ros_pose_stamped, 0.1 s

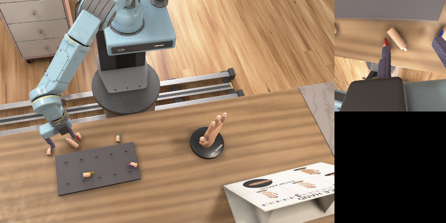R 608 -299 64, 26 23 -94, 22 -96 -18, 66. Base. Camera 1141 -174 1129, -46 20 -87, 23 97 10
pose: {position: {x: 0.6082, y: -0.2991, z: 0.0641}, orientation: {x: -0.980, y: -0.098, z: -0.141, w: 0.105}}
gripper: {position: 0.0661}
base: {forward: 0.0000, left: 0.0000, turn_left: 0.000}

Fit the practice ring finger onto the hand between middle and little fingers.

pose: {position: {x: 0.5996, y: -0.3048, z: 0.0601}, orientation: {x: -0.948, y: -0.230, z: -0.193, w: 0.105}}
gripper: {position: 0.0656}
